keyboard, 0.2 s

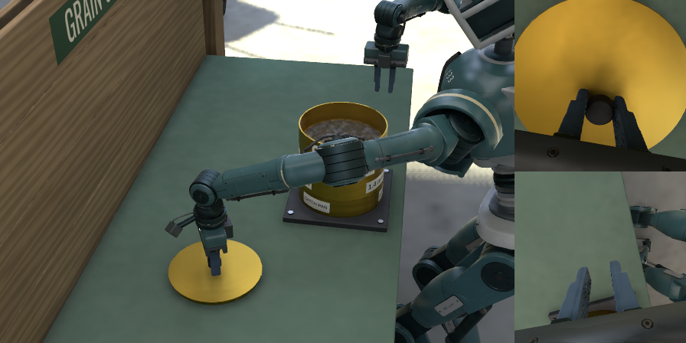R 316 989 1839, 1 100 0, 96 -1 -27, 24. L -123 1129 1294, 1 100 0, -24 0 97, 29. Base. Camera 1156, -1 56 83, 100 2 0

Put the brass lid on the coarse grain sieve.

L> d1 r24 w2 x29
